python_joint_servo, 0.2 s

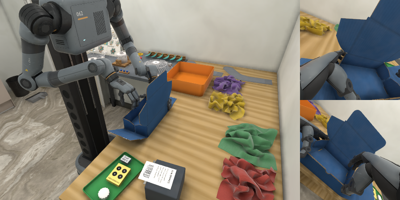R joints -30 15 -27 139 161 66 -161, 362 -93 124, 13 -10 -99, 99 5 13, 60, tips 17 8 124, 27 85 125, 6 84 124, -16 84 121. L joints -12 37 -41 111 29 -22 68, 421 51 52, -2 -85 -53, -97 -11 21, 96, tips 17 37 106, 32 -130 106, 6 -131 108, -20 -131 104. Torso joints 772. Base. Camera 828 -689 639, -42 72 -55, 88 48 -4
right.servo_j([-0.522, 0.263, -0.464, 2.425, 2.815, 1.149, -2.806])
right.gripper.move(0.060)
right.move_thumb(0.017, 0.008, 0.124)
right.move_index(0.027, 0.085, 0.125)
right.move_middle(0.006, 0.084, 0.124)
right.move_ring(-0.016, 0.084, 0.121)
left.servo_j([-0.201, 0.640, -0.709, 1.944, 0.512, -0.386, 1.187])
left.gripper.move(0.096)
left.move_thumb(0.017, 0.037, 0.106)
left.move_index(0.032, -0.130, 0.106)
left.move_middle(0.006, -0.131, 0.108)
left.move_ring(-0.020, -0.131, 0.104)
torso.move(0.772)
base.move(0.000, 0.000, 0.000)

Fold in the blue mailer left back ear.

right.servo_j([-0.567, 0.398, -0.477, 2.470, 2.720, 0.998, -2.699])
right.move_middle(0.006, 0.085, 0.124)
right.move_ring(-0.016, 0.085, 0.121)
left.servo_j([-0.202, 0.636, -0.715, 1.925, 0.510, -0.359, 1.170])
left.move_thumb(0.010, 0.035, 0.106)
left.move_index(0.032, -0.129, 0.108)
left.move_ring(-0.020, -0.130, 0.104)
